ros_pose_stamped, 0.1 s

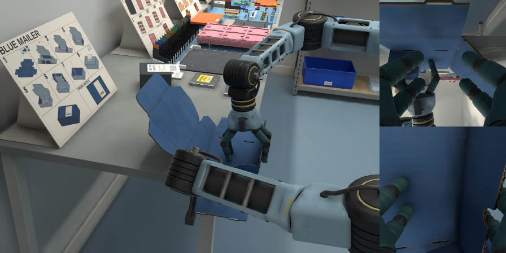R 451 -38 25, -16 0 -99, -99 -1 16, 75, tips 19 -46 131, 19 46 131, -19 46 131, -19 -44 131. L 526 161 59, 1 -79 -61, 100 1 0, 41, tips 19 29 131, 19 -29 131, -19 -30 131, -19 29 131. Base. Camera 400 902 592, 19 -86 -47, -97 -24 4
right_pose: {position: {x: 0.4511, y: -0.0379, z: 0.0248}, orientation: {x: 0.709, y: -0.700, z: -0.057, w: 0.059}}
right_gripper: {position: 0.0755}
right_thumb: {thumb_x: 0.0190, thumb_y: -0.0456, thumb_z: 0.1313}
right_index: {index_x: 0.0186, index_y: 0.0461, index_z: 0.1310}
right_middle: {middle_x: -0.0186, middle_y: 0.0458, middle_z: 0.1313}
right_ring: {ring_x: -0.0186, ring_y: -0.0444, ring_z: 0.1312}
left_pose: {position: {x: 0.5258, y: 0.1606, z: 0.0590}, orientation: {x: 0.632, y: 0.639, z: -0.310, w: 0.311}}
left_gripper: {position: 0.0412}
left_thumb: {thumb_x: 0.0186, thumb_y: 0.0288, thumb_z: 0.1310}
left_index: {index_x: 0.0186, index_y: -0.0286, index_z: 0.1310}
left_middle: {middle_x: -0.0186, middle_y: -0.0296, middle_z: 0.1314}
left_ring: {ring_x: -0.0186, ring_y: 0.0289, ring_z: 0.1311}
base: {forward: 0.0000, left: 0.0000, turn_left: 0.000}

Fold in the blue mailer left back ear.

right_pose: {position: {x: 0.4513, y: -0.0388, z: 0.0207}, orientation: {x: 0.707, y: -0.701, z: -0.062, w: 0.063}}
right_gripper: {position: 0.0765}
right_thumb: {thumb_x: 0.0192, thumb_y: -0.0471, thumb_z: 0.1314}
right_index: {index_x: 0.0186, index_y: 0.0451, index_z: 0.1320}
right_middle: {middle_x: -0.0186, middle_y: 0.0451, middle_z: 0.1316}
right_ring: {ring_x: -0.0186, ring_y: -0.0454, ring_z: 0.1312}
left_pose: {position: {x: 0.5702, y: 0.1608, z: 0.0480}, orientation: {x: 0.622, y: 0.632, z: -0.324, w: 0.331}}
left_gripper: {position: 0.0414}
left_thumb: {thumb_x: 0.0186, thumb_y: 0.0290, thumb_z: 0.1310}
left_index: {index_x: 0.0186, index_y: -0.0286, index_z: 0.1313}
left_middle: {middle_x: -0.0186, middle_y: -0.0295, middle_z: 0.1315}
left_ring: {ring_x: -0.0186, ring_y: 0.0292, ring_z: 0.1312}
base: {forward: -0.0001, left: 0.0000, turn_left: 0.000}
